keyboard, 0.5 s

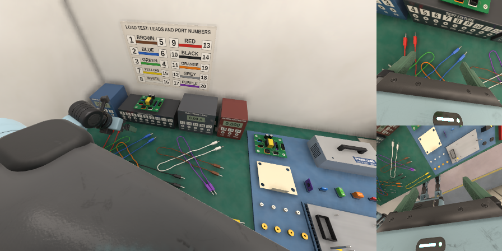R 339 122 117, 0 100 0, 89 0 -46, 110. L -304 493 445, 11 86 50, 97 1 -23, 110. Base. Head 28 47. Camera 616, 0 73 68, 100 0 0

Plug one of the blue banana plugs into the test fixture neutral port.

L> d5 f4 w3 e2 x7
